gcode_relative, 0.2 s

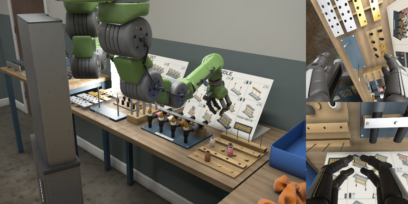R 646 34 978, 32 9 -94, -28 96 0, 16, tips 18 -16 147, 18 16 147, -18 16 147, -18 -15 147. L 301 588 1069, 0 0 -100, 100 -9 0, 126, tips 18 74 147, 18 -74 147, -18 -74 147, -18 74 147. Base. Camera -263 -995 1529, 44 82 -35, 88 -48 0

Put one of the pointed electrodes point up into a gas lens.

T1 G91 G1 X2.5 Y0.1 Z-11.4 A0.0 B0.0 C0.0 S16.0
T2 G91 G1 X0.4 Y0.1 Z-0.1
